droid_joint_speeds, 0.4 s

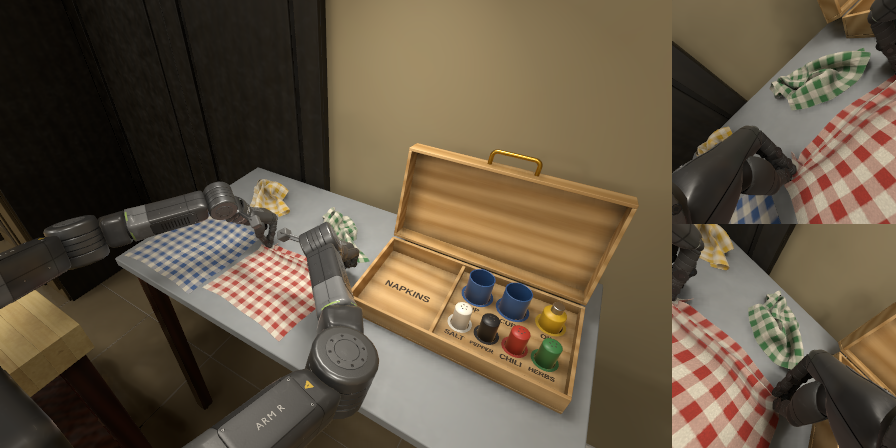R joints 79 14 -81 57 -129 58 -137, 677 -59 16, 0 0 -100, 99 14 0, 0, tips 15 36 125, 23 48 125, 6 48 126, -10 41 57, -22 41 52. L joints 73 26 -69 63 51 -58 29, 680 173 14, 1 0 -100, -99 14 -1, 0, tips 14 -46 123, 24 -46 124, 5 -49 125, -10 -42 56, -22 -42 51. Torso joints 278. Base. Camera 93 -440 724, 66 43 -62, 54 -84 -1

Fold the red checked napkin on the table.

[0.04, 0.16, -0.02, 0.39, -0.16, 0.09, 0.25, 1.00, 0.000, 0.000, 0.000, 0.000, 0.000, 0.000, 0.000, 0.000, 0.000, -0.001, 0.003, -0.002, 0.000, 0.000, 0.000, -0.01, 0.16, 0.02, 0.36, -0.13, -0.07, 0.20, 1.00, 0.000, 0.000, 0.000, 0.000, 0.000, 0.000, 0.000, 0.000, 0.000, 0.000, 0.000, 0.000, 0.000, 0.000, 0.000, 0.001, 0.000, 0.000, 0.000]
